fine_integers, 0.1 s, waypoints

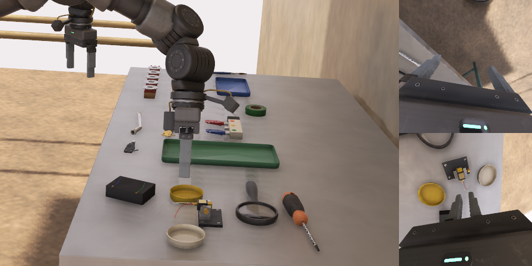R 395 -746 90, -20 -26 -94, -58 -75 33, 16. L 570 -13 111, 0 0 -100, 0 100 0, 110. Camera -330 -1660 567, 60 73 -32, 78 -62 6
39533,-74649,9016,26651,-9126,-1497,1639,57013,-1310,11150,7,-31405,-9,11000

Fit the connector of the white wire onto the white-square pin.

39275,-74453,9926,27303,-9328,-1290,1639,57086,-1256,11047,15,-31404,-10,11000
